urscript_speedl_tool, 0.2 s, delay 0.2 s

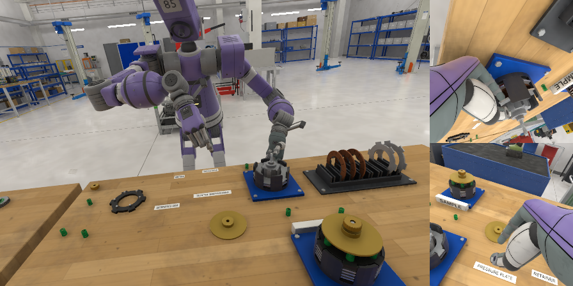R -39 272 580, 37 93 2, 7 0 -100, 9, tips 15 29 124, 15 64 126, 6 44 74, -10 40 66. L 177 374 652, -41 -17 -89, 15 -98 12, 5, tips 15 -33 125, 15 -64 125, 7 -43 71, -10 -41 64. Base. Camera 440, -4 41 91, 100 9 0

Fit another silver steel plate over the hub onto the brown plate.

speedl(in_tool([0.000, 0.000, 0.000, 0.00, 0.00, 0.00]), a=5) # right
rq_move(231) # right
set_thumb([0.000, 0.000, 0.000]) # right
set_index([0.000, 0.000, 0.000]) # right
set_middle([0.000, 0.000, 0.000]) # right
set_ring([0.000, 0.000, 0.000]) # right
speedl(in_tool([0.011, 0.108, -0.029, 0.16, -0.04, 0.08]), a=5) # left
rq_move(241) # left
set_thumb([0.000, 0.000, 0.000]) # left
set_index([0.000, 0.010, 0.001]) # left
set_middle([0.000, -0.005, 0.007]) # left
set_ring([0.000, 0.000, 0.000]) # left
set_base([0.000, 0.000, 0.00])
